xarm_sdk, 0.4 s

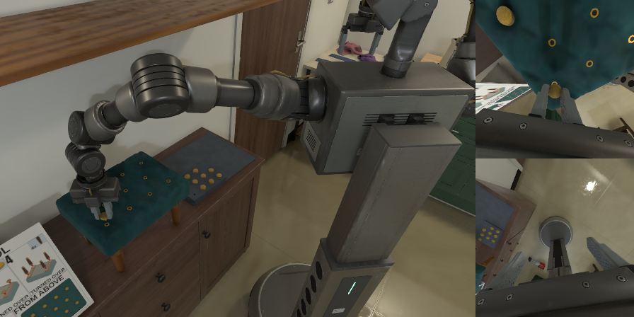R 381 -69 581, 0 0 -100, 0 -100 0, 110. L -35 779 266, 0 0 -100, -2 -100 0, 22. Base. Camera -652 525 970, 76 -14 -64, -14 -99 6
right.set_servo_cartesian([380.6, -69.2, 581.0, 180.0, 0.0, 0.0])
right.set_gripper_position(850)
left.set_servo_cartesian([-35.1, 778.7, 265.9, -179.9, 0.0, -0.9])
left.set_gripper_position(167)
base.move(0.0, 0.0, 0.0)

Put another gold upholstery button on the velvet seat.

right.set_servo_cartesian([380.6, -69.5, 581.0, 180.0, 0.1, 0.0])
left.set_servo_cartesian([-38.1, 778.3, 257.2, -179.9, 0.0, -0.9])
left.set_gripper_position(0)
